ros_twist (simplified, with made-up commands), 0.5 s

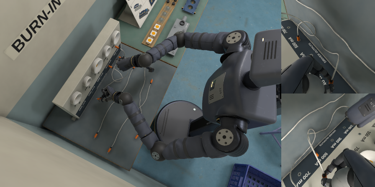R 620 -149 168, 55 -68 -48, 50 73 -46, 1, tips 14 35 125, 16 57 127, 7 45 66, -10 42 58, -22 41 52. L 677 98 84, 78 39 -49, -15 88 46, 0, tips 13 -37 125, 16 -59 126, 6 -44 66, -10 -42 58, -21 -41 53. Base. Camera 429 367 1105, 2 -34 -94, -97 -24 6

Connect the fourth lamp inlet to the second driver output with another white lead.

right_twist: {linear: {x: 0.068, y: 0.038, z: 0.005}, angular: {x: 0.00, y: 0.12, z: 0.55}}
right_gripper: {position: 0.000}
right_thumb: {thumb_x: 0.000, thumb_y: 0.004, thumb_z: -0.001}
right_index: {index_x: -0.001, index_y: -0.004, index_z: -0.002}
right_middle: {middle_x: 0.000, middle_y: 0.000, middle_z: 0.000}
right_ring: {ring_x: 0.000, ring_y: 0.000, ring_z: 0.000}
right_little: {little_x: 0.000, little_y: 0.000, little_z: 0.000}
left_twist: {linear: {x: 0.038, y: -0.050, z: -0.006}, angular: {x: -0.10, y: 0.10, z: -0.54}}
left_gripper: {position: 0.000}
left_thumb: {thumb_x: 0.000, thumb_y: 0.002, thumb_z: 0.000}
left_index: {index_x: 0.001, index_y: 0.002, index_z: -0.002}
left_middle: {middle_x: 0.000, middle_y: 0.000, middle_z: 0.000}
left_ring: {ring_x: 0.000, ring_y: 0.000, ring_z: 0.000}
left_little: {little_x: 0.000, little_y: 0.000, little_z: 0.000}
cmd_vel: {linear: {x: 0.000, y: 0.000}, angular: {z: 0.000}}
